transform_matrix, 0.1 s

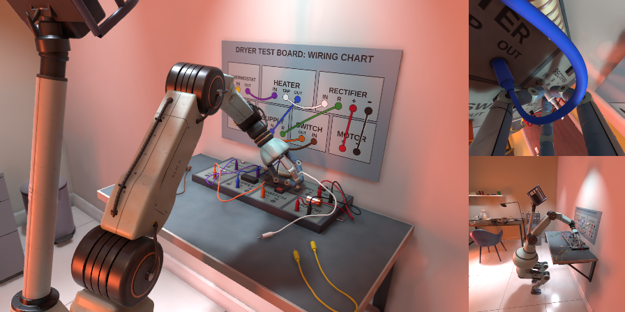R 577 -14 59, 15 -69 -71, 30 -66 69, 9, tips 0 -13 145, 11 7 146, -10 6 146. Base. Camera -260 -480 505, 71 61 -36, 65 -76 1
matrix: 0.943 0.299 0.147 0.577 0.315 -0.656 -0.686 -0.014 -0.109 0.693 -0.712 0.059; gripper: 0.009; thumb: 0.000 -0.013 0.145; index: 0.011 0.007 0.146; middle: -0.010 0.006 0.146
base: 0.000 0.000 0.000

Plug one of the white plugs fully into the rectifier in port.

matrix: 0.943 0.299 0.147 0.578 0.315 -0.656 -0.686 -0.014 -0.109 0.693 -0.713 0.054; gripper: 0.000; thumb: 0.000 -0.012 0.145; index: -0.004 0.004 0.139; middle: 0.003 0.004 0.140
